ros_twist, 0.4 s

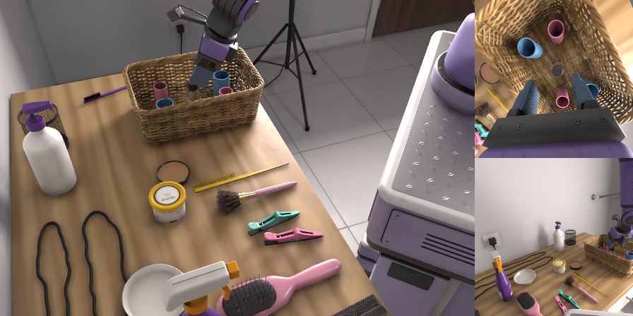R 789 62 128, 38 16 -91, 37 -93 -1, 58. Camera 338 815 723, 31 -64 -70, -90 -43 0

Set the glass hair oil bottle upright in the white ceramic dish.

twist: {linear: {x: 0.041, y: 0.000, z: -0.120}, angular: {x: 0.00, y: 0.00, z: 0.00}}
gripper: {position: 0.058}
